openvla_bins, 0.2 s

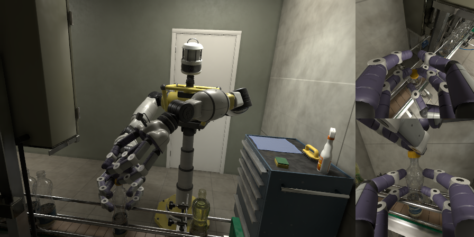R -214 299 702, 19 34 -92, -98 0 -20, 44, tips 30 -35 233, 29 35 233, -29 31 234, -29 -31 233. L -216 182 656, -68 63 -37, -61 -21 76, 13, tips 29 19 235, 29 -19 235, -29 -20 234, -29 21 234. Camera 632, 6 -97 -25

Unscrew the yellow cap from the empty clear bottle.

129 128 128 128 128 128 37 128 128 128 128 128 128 128 128 128 128 128 128 129 128 127 130 100 122 17 128 128 128 128 128 128 128 128 128 128 127 129
